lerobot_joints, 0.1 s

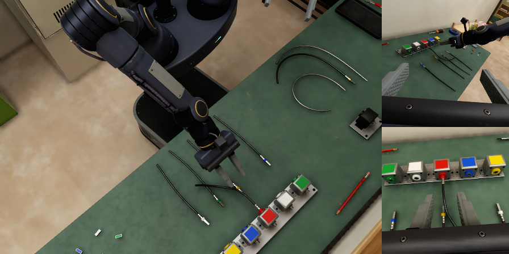R joints 29 27 16 113 36 -17 118, 571 -329 974, 76 -7 -65, -9 -100 1, 35. L joints 2 2 -8 127 73 58 67, 398 93 1149, 39 -89 -25, -85 -45 26, 110. Torso joints 537. Camera 696 -573 1859, -33 28 -90, 74 68 -5
{"right_j1.pos": 28.6, "right_j2.pos": 26.9, "right_j3.pos": 16.4, "right_j4.pos": 113.1, "right_j5.pos": 36.1, "right_j6.pos": -17.3, "right_j7.pos": 117.8, "right_grip.pos": 32, "left_j1.pos": 1.9, "left_j2.pos": 2.0, "left_j3.pos": -8.4, "left_j4.pos": 127.4, "left_j5.pos": 72.9, "left_j6.pos": 57.9, "left_j7.pos": 66.9, "left_grip.pos": 100, "t1.pos": 537.0}

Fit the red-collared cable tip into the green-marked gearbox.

{"right_j1.pos": 29.9, "right_j2.pos": 29.2, "right_j3.pos": 18.4, "right_j4.pos": 112.6, "right_j5.pos": 31.8, "right_j6.pos": -19.8, "right_j7.pos": 121.6, "right_grip.pos": 32, "left_j1.pos": 1.9, "left_j2.pos": 2.1, "left_j3.pos": -8.5, "left_j4.pos": 127.5, "left_j5.pos": 73.0, "left_j6.pos": 57.9, "left_j7.pos": 66.6, "left_grip.pos": 100, "t1.pos": 538.1}
